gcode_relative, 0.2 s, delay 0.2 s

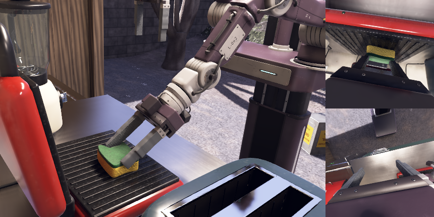R 432 -182 287, 0 0 -100, 0 100 0, 110. L 718 98 89, 79 -11 -61, 13 99 0, 69. Camera 1029 580 428, -61 -69 -38, -77 64 7

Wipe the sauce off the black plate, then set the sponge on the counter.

T1 G91 G1 X0.2 Y-0.7 Z-0.1
T2 G91 G1 X-15.1 Y-37.5 Z-0.4 A0.4 B0.1 C-3.6 S67.4
